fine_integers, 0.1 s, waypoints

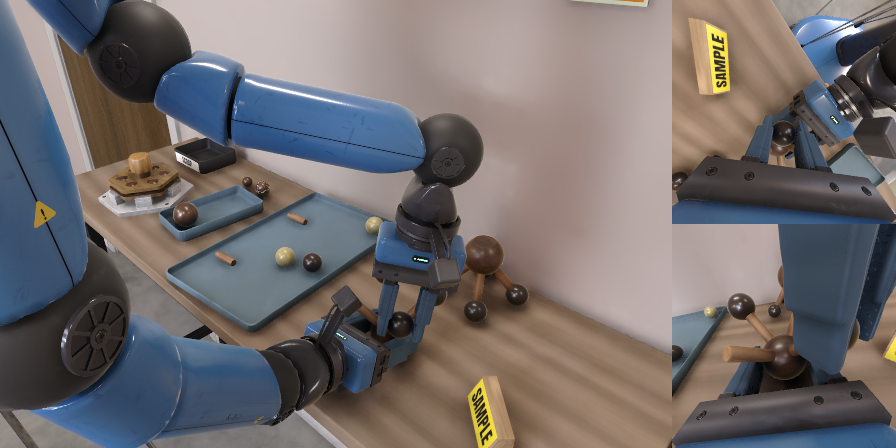R 459 -37 829, 92 25 -29, 26 -97 0, 58. L 435 -89 889, -18 6 -98, -77 61 18, 32. Base. Camera 116 -488 1327, 44 75 -50, 85 -52 -4
45903,-3661,82888,-23863,-3124,-17654,5817,43459,-8868,88921,13071,-26961,-1973,3164,0,0,0

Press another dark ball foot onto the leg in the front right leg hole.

45157,-4600,82385,-24174,-3039,-17601,4817,43652,-7316,87095,13167,-27046,-2340,36,3,-48,3
